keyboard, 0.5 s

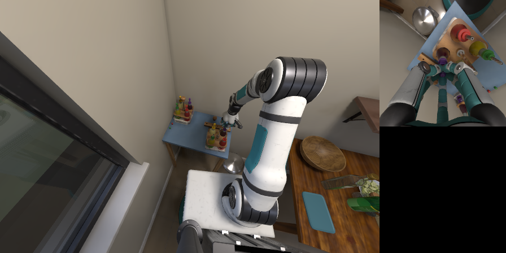R 262 752 505, 0 100 0, -87 0 50, 8, tips 0 -12 145, 12 -4 146, 7 10 145, -7 10 146, -12 -4 145. Base. Camera 945, 0 83 55, 100 0 0

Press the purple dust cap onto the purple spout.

> f3 s1 x8 thumb 0 -4 3 index 6 -2 6 middle 4 4 4 ring -4 4 5 little -6 0 4
